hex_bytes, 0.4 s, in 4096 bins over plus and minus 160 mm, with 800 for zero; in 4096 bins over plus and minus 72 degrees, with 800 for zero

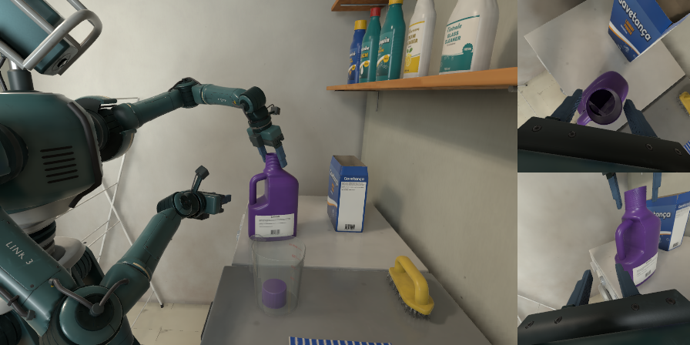R -112 300 829, 38 20 90, 92 0 -39, 42. L 51 212 933, 33 91 27, 63 0 -78, 75. Camera 474, 0 26 97, 100 0 0

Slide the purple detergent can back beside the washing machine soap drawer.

8008008008008008009EB8027FF807800800800CED
